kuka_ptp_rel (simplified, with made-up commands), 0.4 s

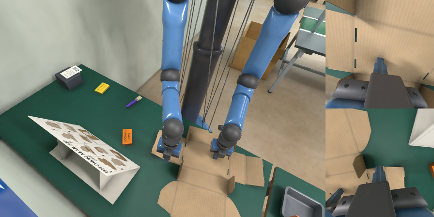R joints -6 14 88 -1 -98 16, 535 -171 91, 8 -1 -100, -17 -98 0, 0. L joints -20 8 83 0 -91 12, 456 76 15, 0 0 -100, -15 -99 0, 0. Torso joints 759. Base. Camera 859 -193 841, -63 -3 -78, -11 99 5

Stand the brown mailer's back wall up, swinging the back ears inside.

R: PTP_REL {A1 -4.15, A2 10.58, A3 -21.61, A4 -1.56, A5 14.46, A6 4.58}
R: GRIP(0.3)
L: PTP_REL {A1 0.01, A2 -0.04, A3 0.07, A4 0.01, A5 -0.01, A6 -0.01}
L: GRIP(0.2)
